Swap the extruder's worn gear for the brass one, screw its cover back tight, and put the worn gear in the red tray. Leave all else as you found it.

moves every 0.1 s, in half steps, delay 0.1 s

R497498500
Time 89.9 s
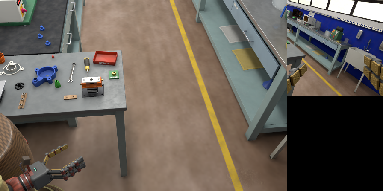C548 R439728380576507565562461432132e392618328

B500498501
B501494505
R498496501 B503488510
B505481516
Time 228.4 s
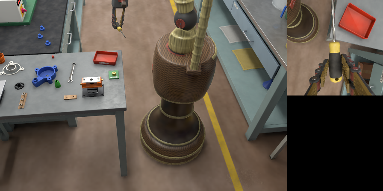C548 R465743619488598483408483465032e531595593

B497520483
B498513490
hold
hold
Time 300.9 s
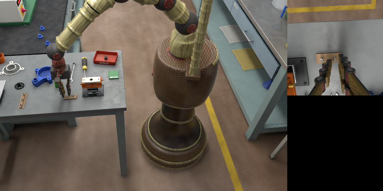C548 R402772497500600500401500488017e480637529

R504506502
hold
hold
hold
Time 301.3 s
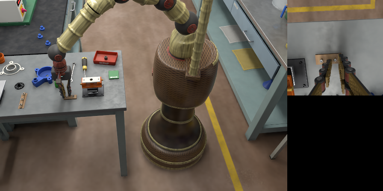C548 R402773497499600500401499488016e480637529

R501500502499498498500
R501502502499498498483
R501502502
hold
hold
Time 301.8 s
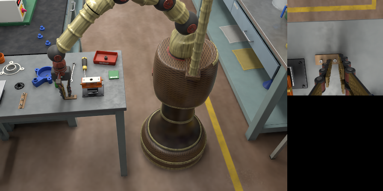C548 R402774497500600500401500487016e480638529

hold
hold
hold
hold
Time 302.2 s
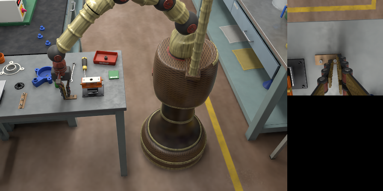C548 R402774497500600499401500487008e480638529

hold
hold
R503486503
R503472503
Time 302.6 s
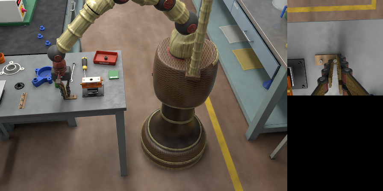C548 R402774497500600499401500487007e480638529

R503448503
R504428502
R504408502502498499500
R508398504
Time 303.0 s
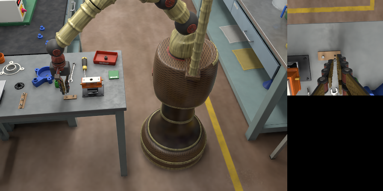C548 R402764497500600499401499487007e482633530

R522404513502498499500
R543420526500498500500
R568448540500496500500
R584476550500496500500
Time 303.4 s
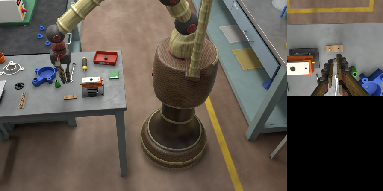C548 R407747500499600500401499485007e491623534

R589500553502496499500
R580506548502496499500
R557516533
R534520518
